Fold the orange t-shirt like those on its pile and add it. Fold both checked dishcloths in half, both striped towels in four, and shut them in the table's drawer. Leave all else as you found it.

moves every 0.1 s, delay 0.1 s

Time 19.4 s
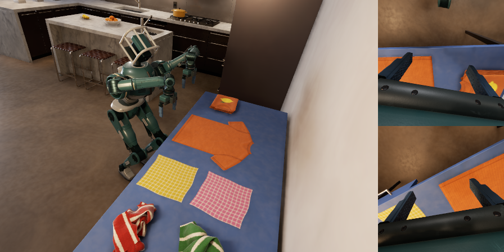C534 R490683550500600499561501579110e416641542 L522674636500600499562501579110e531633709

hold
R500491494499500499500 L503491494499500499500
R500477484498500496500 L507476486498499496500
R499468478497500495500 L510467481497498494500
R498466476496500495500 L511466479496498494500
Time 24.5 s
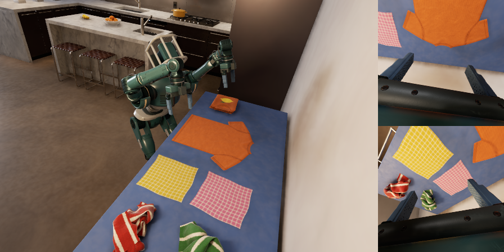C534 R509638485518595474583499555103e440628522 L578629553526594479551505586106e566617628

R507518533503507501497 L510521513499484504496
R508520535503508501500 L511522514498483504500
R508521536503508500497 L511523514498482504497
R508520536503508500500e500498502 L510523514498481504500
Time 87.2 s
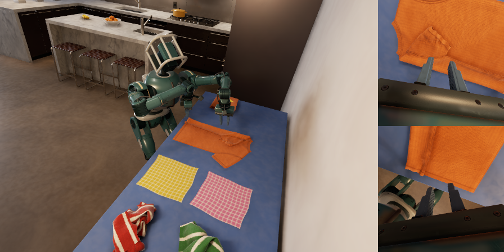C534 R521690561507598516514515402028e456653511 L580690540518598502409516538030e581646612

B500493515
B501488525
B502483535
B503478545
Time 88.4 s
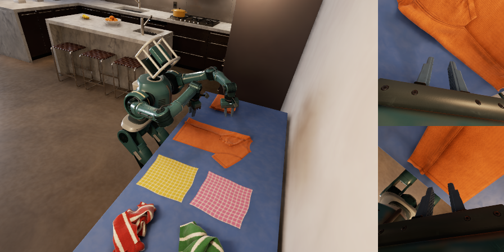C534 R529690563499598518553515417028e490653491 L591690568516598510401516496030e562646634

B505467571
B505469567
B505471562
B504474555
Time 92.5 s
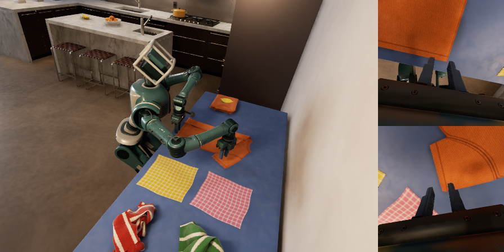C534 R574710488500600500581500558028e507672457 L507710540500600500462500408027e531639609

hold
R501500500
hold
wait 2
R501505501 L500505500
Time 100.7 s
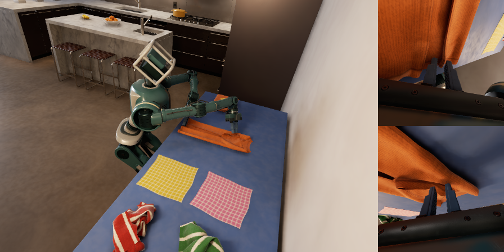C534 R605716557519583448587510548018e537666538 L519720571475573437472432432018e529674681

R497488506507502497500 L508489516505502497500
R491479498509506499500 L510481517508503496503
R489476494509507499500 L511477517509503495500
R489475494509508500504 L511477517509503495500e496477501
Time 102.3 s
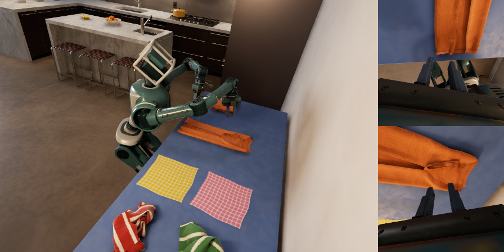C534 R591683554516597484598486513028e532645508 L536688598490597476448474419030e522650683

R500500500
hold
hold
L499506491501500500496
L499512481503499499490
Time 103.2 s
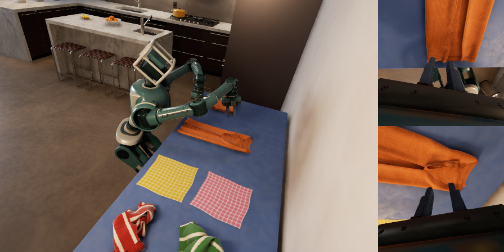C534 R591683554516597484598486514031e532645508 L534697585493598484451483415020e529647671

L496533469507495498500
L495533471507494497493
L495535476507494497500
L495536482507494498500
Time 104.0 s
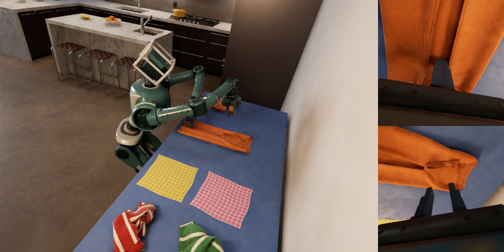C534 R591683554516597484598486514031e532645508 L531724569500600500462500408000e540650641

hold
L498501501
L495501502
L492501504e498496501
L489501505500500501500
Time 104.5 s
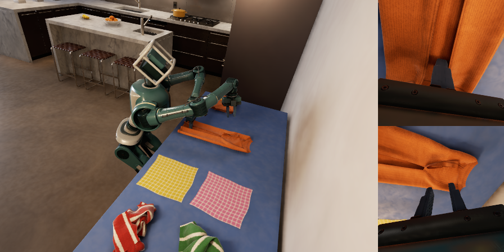C534 R591683554516597484598486514031e532645508 L530724569501600500462500408000e540650641

L487501505
L487501505
L486501505
L486501506
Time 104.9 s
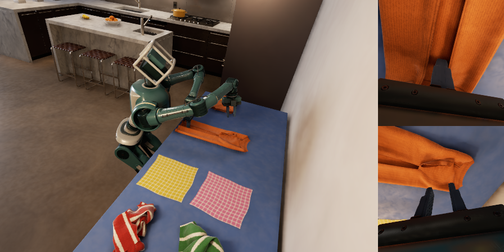C534 R591683554516597484598486514031e532645508 L525724571500600499462500408000e539648642

L486501506
L486501506
L486501505
L487501505
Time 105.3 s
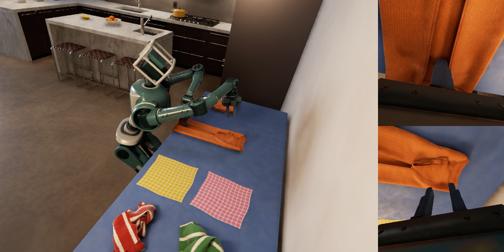C534 R591683554516597484598486514031e532645508 L520724573500600499462500408000e539647643

L487501505
L489501505
L491501504
L493501503
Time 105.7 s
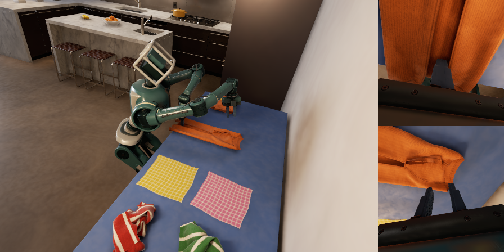C534 R591683554516597484598486514031e532645508 L515724575500600499462500408000e538646643

hold
L498501501
hold
hold
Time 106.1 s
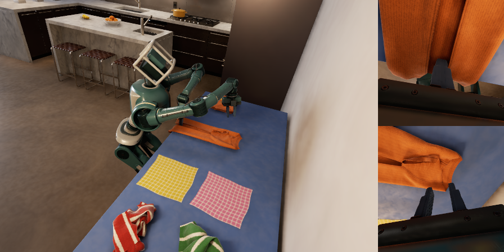C534 R591683554516597484598486514031e532645508 L513724576500600499462500408000e538646643

hold
hold
hold
hold
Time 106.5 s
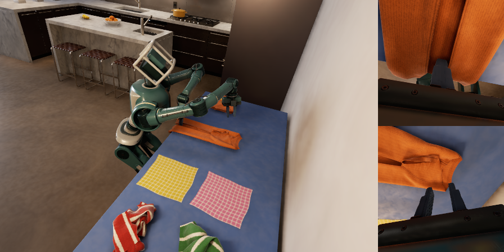C534 R591683554516597484598486514031e532645508 L513724576500600500462500408000e538646643

hold
hold
hold
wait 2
R497501497502501501500 L501491500
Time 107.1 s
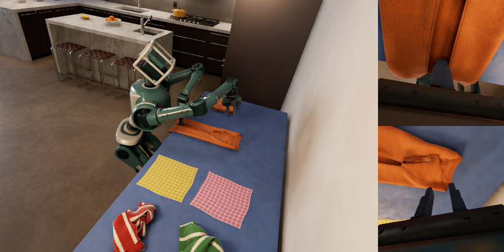C534 R591683554516597484598486514031e532645508 L513724576500600500462500408000e538646643

R493503494504501501500 L503481500500500500510
R489504490505501501500 L506473498499502500506
R486505487506501502500 L509470498499505500509
R485506486508501502500 L514469499497509501500
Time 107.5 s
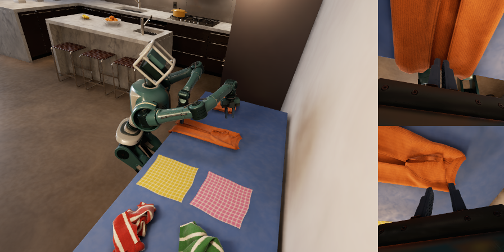C534 R587684551515598490598486511031e531646502 L515716575500600499460499409002e537643645

R484506485508501502503 L519470501496513501513
R484506485508501503500 L524472504495514500500
R484506485508501503500e489506470 L528475507495514500508
R484506485508501502500 L533478511496515501500
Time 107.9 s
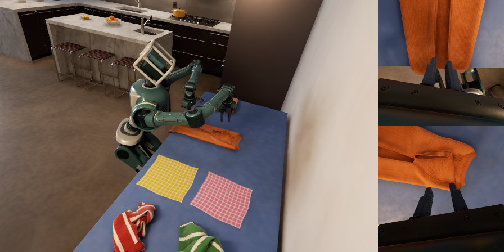C534 R580687545512599502599488508034e527649488 L524702576499600492443493418023e535643653

R484505485508502502500 L537480513496515501506
R485506486508502503500 L539484514495514500500
R486505487507501503500 L538488515496512500503
R489504489506501502500 L533493514497510500500
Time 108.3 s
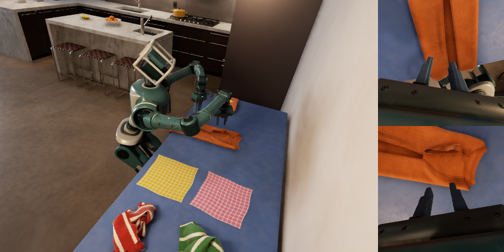C534 R573689538509599514599490505034e521653475 L540694581495599486427487433035e534648662

R492503493504501501500 L525497510498507500500e499504506
R495502496 L514499506499504500500
R498500499
hold
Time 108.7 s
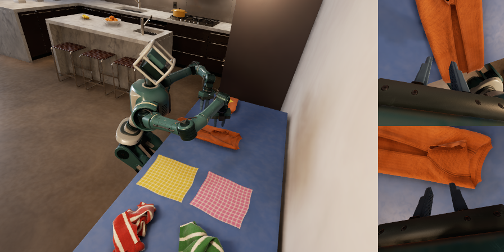C534 R570690536508598519600491503034e517655470 L549693585493598484421484440035e534650665

hold
B500501499
B500504491
B501511477
B502519462
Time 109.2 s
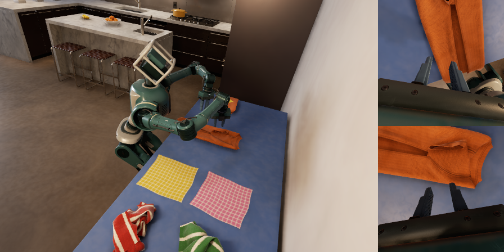C534 R570690535508598519600491502034e516655470 L549693584493598484421485441035e535650665

B504526449
B504529441
B504531438
B504530439
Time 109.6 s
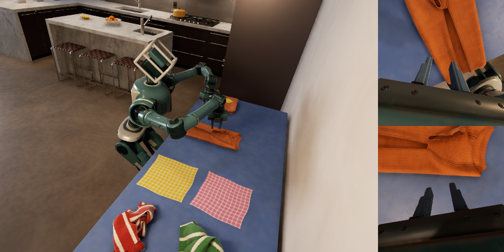C534 R564690529511598517599491488034e502655472 L552693580491598485413485453035e549650662

R500500500 B504527445
B503521455
B502514470
B501507485
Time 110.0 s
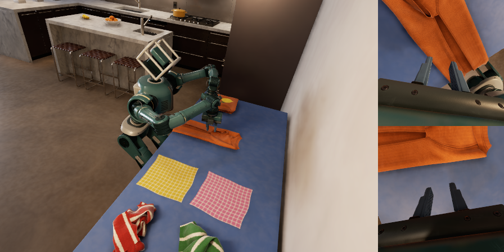C534 R557690522514598515595491471034e486655477 L553693575488598487406485468035e564650656

hold
hold
hold
hold
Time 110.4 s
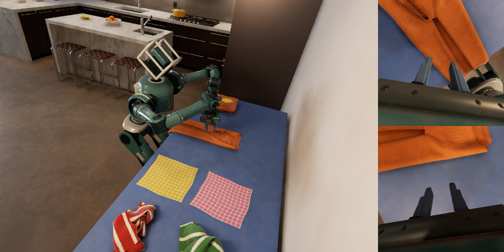C534 R556690521514598515595491469034e483655477 L553693574488598487406485471035e566650655

R506503501501500500500 L509503498498503499500
R514507502503501500500 L520506495496506499500
R521511503504501500500 L530510492495510498500
R526514504505501500500 L537512490493512497500
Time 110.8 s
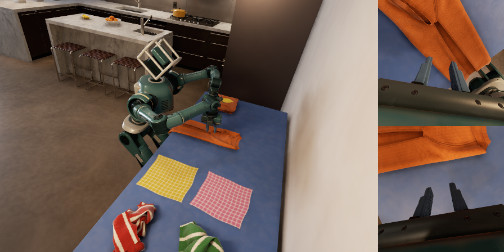C534 R559692521514598517594492468034e485656478 L557694573488598485404485476035e567652655

R529515504506501500500 L541513489492514497500
R531516504506502500500 L544514489492515497500
R531516504506502500500 L544514488491515496500
R531516504507501499500 L544514488491515496500
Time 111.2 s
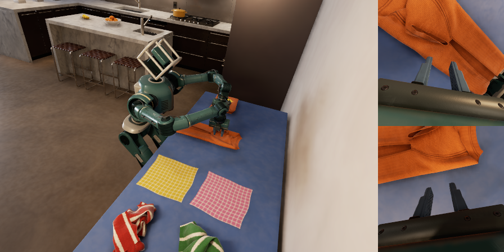C534 R571698523514596525594495466034e494660482 L575700568488596476401487498035e569660653

R531516505507501499500 L544514489491515496500
R531516504506502500500 L544514488491515496500
R530515504506502500500 L542513489492514496500
R527513504505501499500 L538512490492513496500
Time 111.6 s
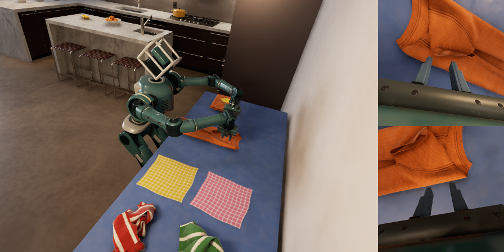C534 R585705524515593534593498464034e503666490 L594706562486593466403493522035e570667647

R522511503504501499500 L530509492494510497500
R516508502503501500500 L522506494496507498500
R508504501 L511503496497504499500
L503501498
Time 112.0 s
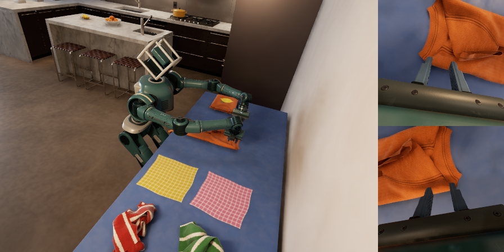C534 R595710525516590540593500462034e511670498 L608710558483590460407499537035e569671637

L500499499500500499500
hold
hold
hold
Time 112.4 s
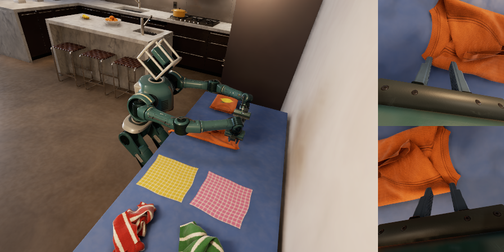C534 R595710526516590540593500462034e512670498 L609710557483590460408500538035e569671636

R501504500 L500505500
R501510501 L499510499
R501516502 L499515498
R501517502 L500518497
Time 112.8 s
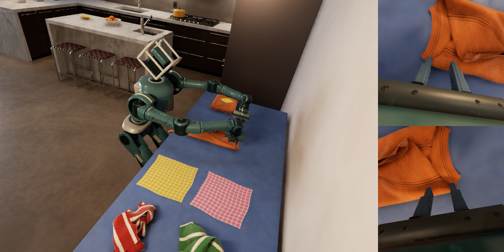C534 R596713526516590540593500462034e512671499 L609713557483590460407500538035e569672636

R501518501 L499519497
R501518502 L499518497
R501515502 L500515498
R500512501 L499512499
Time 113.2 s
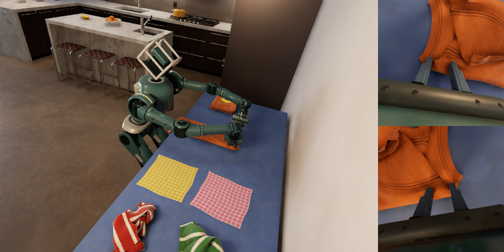C534 R596721527516590540593500462034e512675499 L608721556484590460407500538035e569676636

R500507500 L499507499
hold
hold
R500503500500500500496 L500503500500500500495
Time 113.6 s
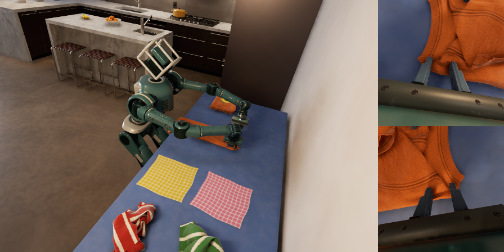C534 R596723527517590540593500462034e512676499 L608723555484590459407500538035e569678636

hold
R499503500500500500490 L499504500500500500494
R498503500 L499504501
R498503500500500500494 L499503501501500501494
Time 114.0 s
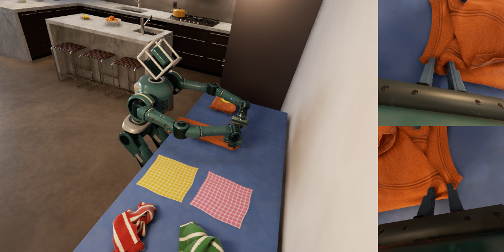C534 R596723527517590541593500462025e512676498 L608723555484590459407501538025e569678636

R498503500 L498503501
R498503500500500501495 L498503501500500500495
R498503500 L498503501
R498503500499500501495 L499503501501500500495
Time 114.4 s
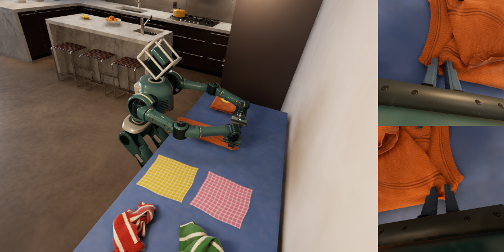C534 R595723527517590541593500462015e511676497 L607723556484590459408500538015e570678637

R498503500 L498503501
R498503500500500500496 L498503501500500500496
R498503501 L498503501
R498503501
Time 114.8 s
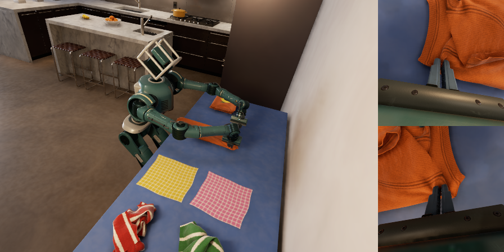C534 R594723528517590541593499462005e510676496 L606722556484590459408501538006e570678638

R498503500 L498504501
R497503500
hold
R499503500500500501495 L499503501
